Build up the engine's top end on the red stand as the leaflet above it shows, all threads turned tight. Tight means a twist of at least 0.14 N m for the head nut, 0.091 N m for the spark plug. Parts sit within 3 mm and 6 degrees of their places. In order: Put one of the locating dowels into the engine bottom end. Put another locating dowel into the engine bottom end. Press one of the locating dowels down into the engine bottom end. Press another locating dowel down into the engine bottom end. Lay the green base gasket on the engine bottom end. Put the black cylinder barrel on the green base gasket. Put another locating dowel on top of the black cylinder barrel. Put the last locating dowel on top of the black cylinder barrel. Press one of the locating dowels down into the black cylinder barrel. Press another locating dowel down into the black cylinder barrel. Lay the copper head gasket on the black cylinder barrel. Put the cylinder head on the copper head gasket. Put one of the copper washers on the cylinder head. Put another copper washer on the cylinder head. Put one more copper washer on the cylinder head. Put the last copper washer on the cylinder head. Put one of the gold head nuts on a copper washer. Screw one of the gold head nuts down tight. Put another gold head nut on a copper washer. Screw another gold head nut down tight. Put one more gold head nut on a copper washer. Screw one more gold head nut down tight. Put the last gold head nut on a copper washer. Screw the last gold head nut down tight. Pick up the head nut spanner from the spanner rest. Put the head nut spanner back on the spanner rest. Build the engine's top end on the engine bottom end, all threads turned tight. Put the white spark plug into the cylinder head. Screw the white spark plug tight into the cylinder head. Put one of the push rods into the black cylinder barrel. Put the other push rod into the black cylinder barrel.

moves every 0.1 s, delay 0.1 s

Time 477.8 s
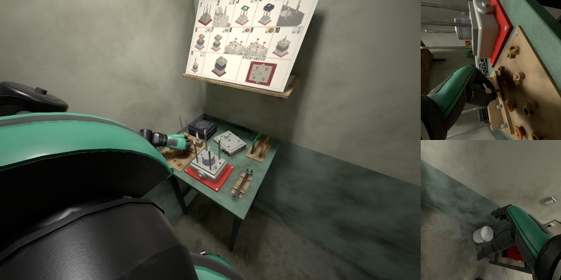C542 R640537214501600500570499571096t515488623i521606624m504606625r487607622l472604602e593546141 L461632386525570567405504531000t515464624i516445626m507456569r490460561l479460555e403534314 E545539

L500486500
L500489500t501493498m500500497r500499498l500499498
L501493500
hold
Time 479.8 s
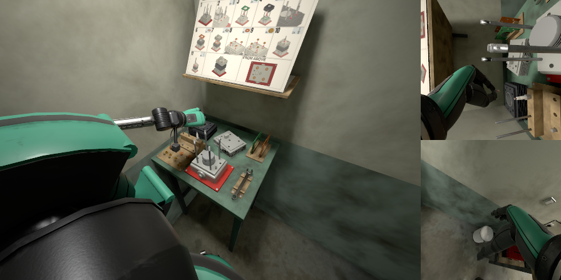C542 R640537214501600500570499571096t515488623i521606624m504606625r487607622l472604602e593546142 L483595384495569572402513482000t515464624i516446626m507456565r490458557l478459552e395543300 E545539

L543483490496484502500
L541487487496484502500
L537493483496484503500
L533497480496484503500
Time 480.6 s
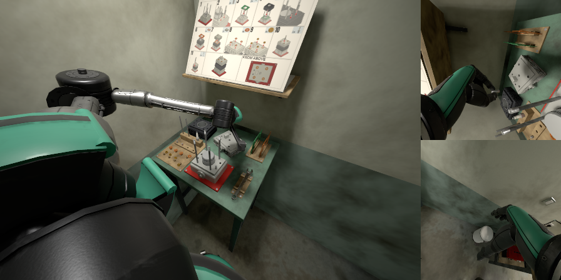C542 R640537214501600500570499571096t515488623i521606624m504606625r487607622l472604602e593545141 L512589369461574555420503439000t515464624i516446626m507456565r490458557l478459552e428532334 E545539

L510522463496484504500
L504524466498484504500t502492498m500499500
L496526472500484504500
L490526480502484504500
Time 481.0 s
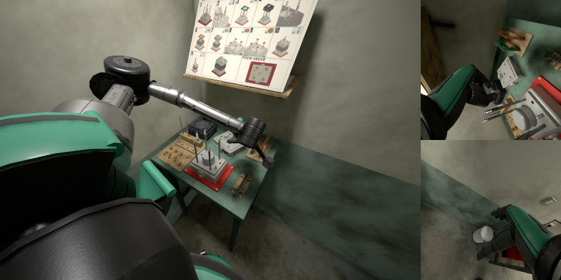C542 R640537214501600500570499571096t515488623i521606624m504606625r487607622l472604602e593546142 L516597354446574541436497423000t515464624i516446626m507456565r490458557l478459552e450529340 E545539

L484527488503485504500
L480527494504486504500t502494498i501506498e515513501
L481527498504489503500i501505498l501500501e511513500
L486525501503492502500t501495499i500504499m500501502r500500502l501501502e507512500
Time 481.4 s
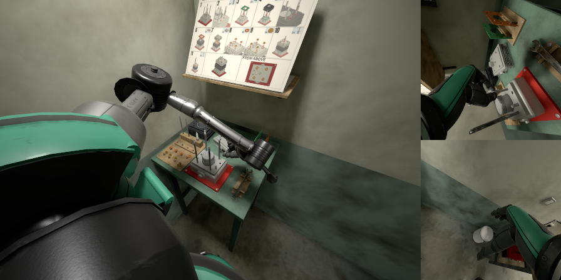C542 R640537214501600500570499571096t515488623i521606624m504606625r487607622l472604602e593546141 L510608347435569531455497411000t515464624i516446626m507455565r490458557l478459552e459535341 E545539

L492520501
L497513501m500501502r500500502l500501502
L500506500t501496499i501505498
L500502500
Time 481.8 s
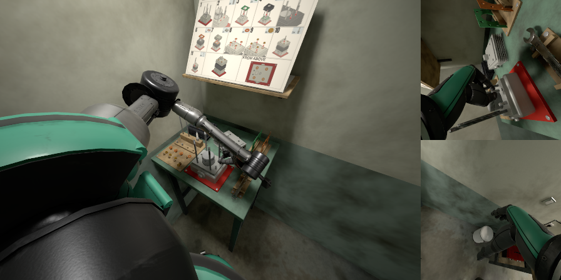C542 R640537214501600500570499571096t515488623i521606624m504606625r487607622l472604602e593546141 L506616348431567528461499408000t515464624i516445626m507456567r490458559l479460554e462539341 E545539

hold
hold
hold
hold
hold
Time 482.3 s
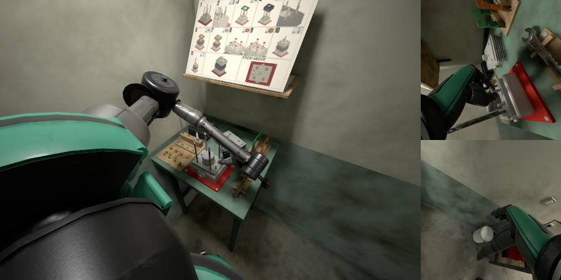C542 R640537214501600500570499571096t515488623i521606624m504606625r487607622l472604602e593546141 L506617348431567528461499408000t515464624i516445626m507456567r490458560l478460555e462540341 E545539

L500500499501500500500
L501501499
L501502499502500500500
L501503500
L500503499
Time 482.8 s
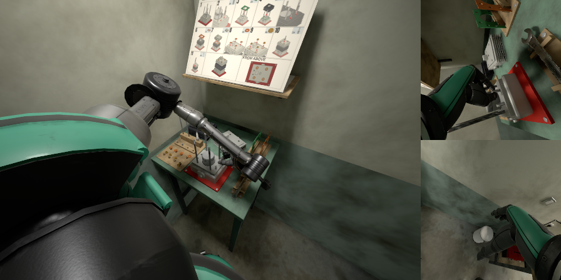C542 R640537214501600500570499571096t515488623i521606624m504606625r487607622l472604602e593546141 L506617347431566530461501408000t515464624i516445626m507456567r490458560l478460555e463540341 E545539

L500503499
L500502500
L500502500
hold
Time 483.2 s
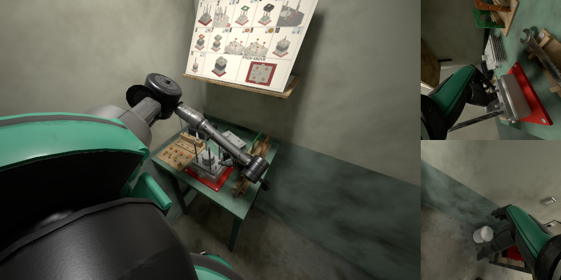C542 R640537214501600500570499571096t515488623i521606624m504606625r487607622l472604602e593546142 L506618347431566530461501408000t515464624i516445626m507456567r490458560l478460555e464541341 E545539

hold
Lt501494498i501506498
Lt501493498
L499501500i501507498m500499499r500500499l500499499
Lt501493498m500499498r500500498l500499498
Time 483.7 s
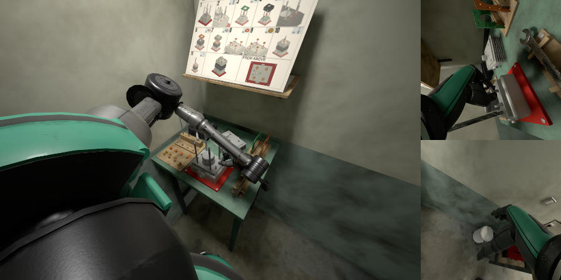C542 R640537214501600500570499571096t515488623i521606624m504606625r487607622l472604602e593546142 L506618347431566530461501408000t515464624i516445626m507456567r490458560l478460554e464541341 E545539

hold
L499500500
L499499500m500500499r499499499
L499496500
L500494500t501494498i501506498
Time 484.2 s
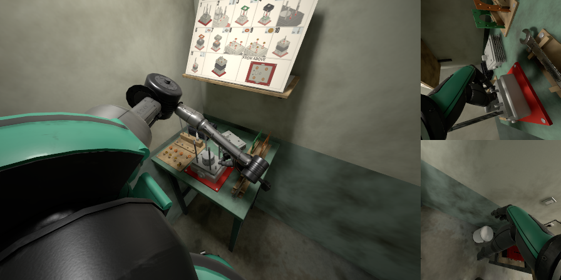C542 R640537214501600500570499571096t515488623i521606624m504606625r487607622l472604602e593546141 L506618347431566530461501408000t515464624i516445626m507455565r490458558l478459553e463541341 E545539

L500494500t501496499i501504499m500500501r500500501
L500496500m500501502r500501502l501500501
Ll501501502
Lt500495499m500500502
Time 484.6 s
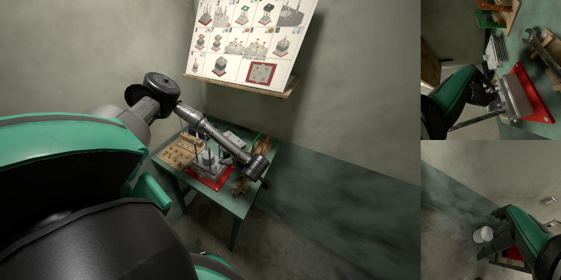C542 R640537214501600500570499571096t515488623i521606624m504606625r487607622l472604602e593546142 L506616347431566530461501408000t515464624i516445626m507456566r490458559l478459553e463540341 E545539

hold
hold
hold
L500501499501500499500
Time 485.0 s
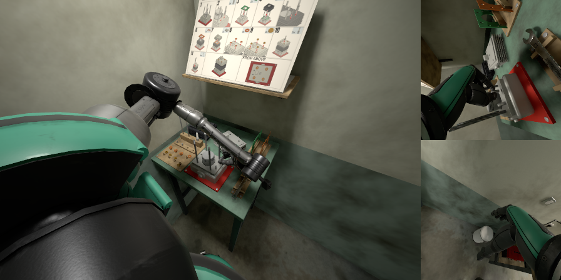C542 R640537214501600500570499571096t515488623i521606624m504606625r487607622l472604602e593546141 L506616347431566530461501408000t515464624i517445626m507456568r490459560l479460554e463540341 E545539

L500502499502500498500
L500503499503500498500
L500504500503500498500
L500504500
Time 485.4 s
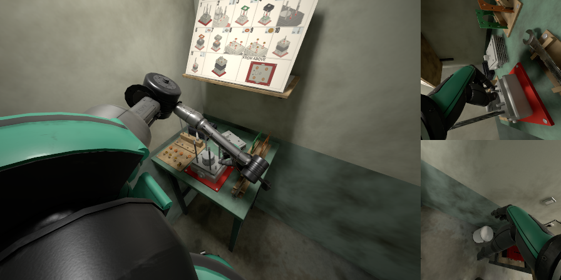C542 R640537214501600500570499571096t515488623i521606624m504606625r487607622l472604602e593546141 L506617347433567531461504408000t515464624i517445626m507456568r490459560l479460554e463541341 E545539

L499504500
L500503500
hold
hold
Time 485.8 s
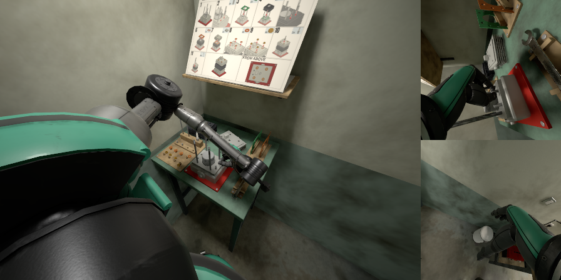C542 R640537214501600500570499571096t515488623i521606624m504606625r487607622l472604602e593546142 L506618347433567532461506408000t514463624i517445626m507456568r490459560l479460554e463542341 E545539

L499501500t503496498i501505498r500500501
Lt503495498i501506498
Lt503494498m500500499r500500499
Li501507498l500499499
Lt501494498m500500498r500499498l500499498
Lr500499498
Li500508497m500500498
Lt501495499i500506498m500500499
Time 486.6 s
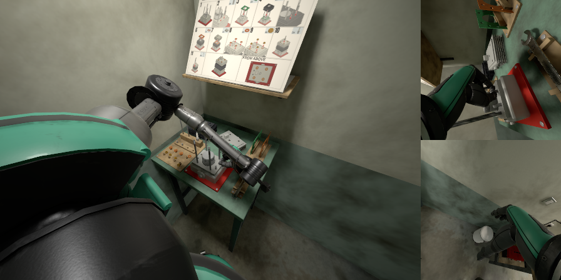C542 R640537214501600500570499571096t515488623i521606624m504606625r487607622l472604602e593546142 L506619347433567532461506408000t515463624i517445626m507456566r490458558l478459553e463542341 E545539

Lt500498500i500502500m500500501
Lt500501500i501499500m500500501r500500501
Li500499500
Lt500502500i500498500
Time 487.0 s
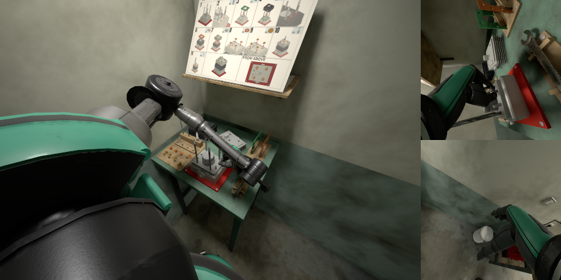C542 R640537214501600500570499571096t515488623i521606624m504606625r487607622l472604602e593546142 L506619347433567532461506408000t515464624i516444626m507456566r490458558l478459553e463542341 E545539

Lt500503500i500498500
Lt500504500i500496500
Li499495499m500500502r500501502l500500502
Lt500501500m500502504r500502503
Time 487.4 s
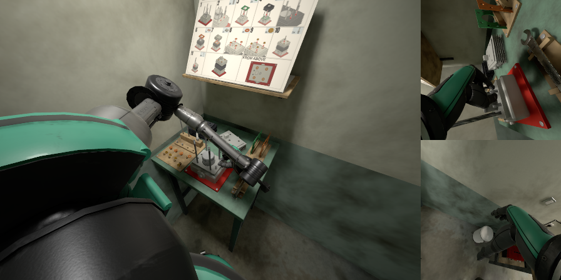C542 R640537214501600500570499571096t515488623i521606624m504606625r487607622l472604602e593546141 L506619347433567532461506408004t515467624i516441626m507456566r490458559l478459553e463542341 E545539

Lm500501504r500502504l501502503
Lm500501504l501502503
L500499500r500500502l500501504
L500497500m499500502r500500502
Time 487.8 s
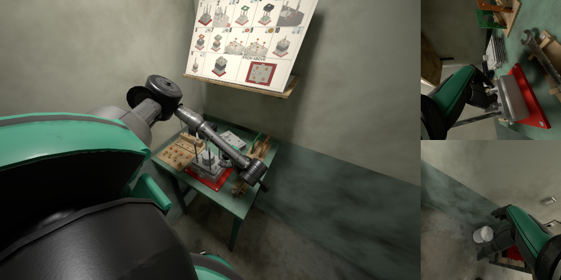C542 R640537214501600500570499571096t515488623i521606624m504606625r487607622l472604602e593546141 L506619347433567532461506408005t515468624i515438625m507457571r490460563l479461557e463542341 E545539

L500494500m499500502r500500502l500500502
L500491500r500500502
L500490500i500501500m500499502e500493500
L500489500m500499501
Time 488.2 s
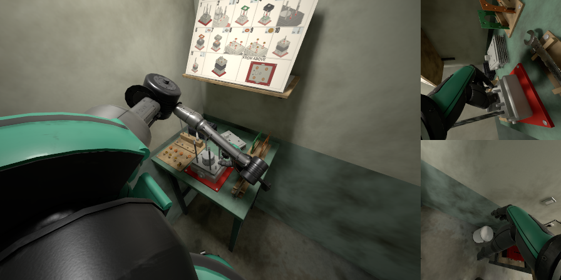C542 R640537214501600500570499571096t515488623i521606624m504606625r487607622l472604602e593546141 L506616347434567532461506408005t515468624i515438625m506457573r490460566l478461559e463541341 E545539

L500490500
L500493500
L500496500
hold
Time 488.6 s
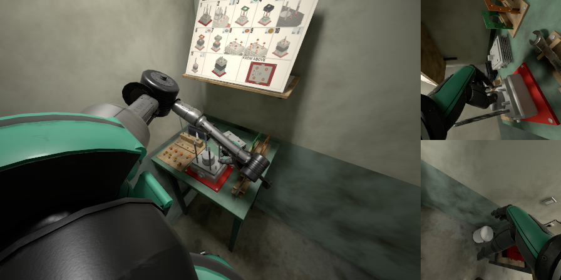C542 R640537214501600500570499571096t515488623i521606624m504606625r487607622l472604602e593546141 L506613347433567532461506408005t515468624i516438625m506456574r490460566l478461559e462539341 E545539

hold
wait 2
L503502502499499497500
L507504504497498494500
L513507506495496490500
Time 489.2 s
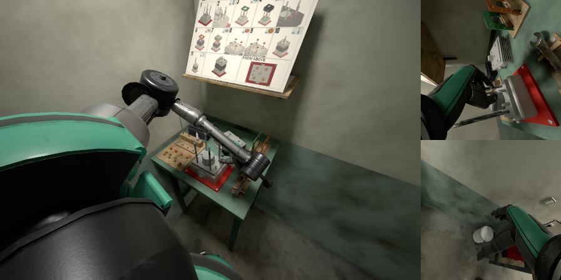C542 R640537214501600500570499571096t515488623i521606624m504606625r487607622l472604602e593546142 L507613348435569531462506408005t515468624i516438625m506456574r490460566l478461559e462539341 E545539

L516508506494495487500
L511506505
L504502502499499496500
L500500500500500499500
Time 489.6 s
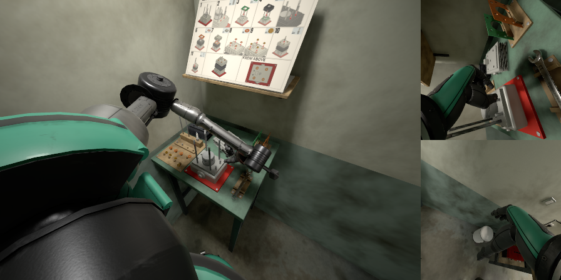C542 R640537214501600500570499571096t515488623i521606624m504606625r487607622l472604602e593546141 L512616349443579523468505405005t515468624i516438625m506456574r490460566l478461559e460540341 E545539

hold
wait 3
Lt504499501i500496501m500500501
Lt527488498i499478501m499498517r500500505l501500501
Lt545470485i500446492m498473544r498491535l500501513
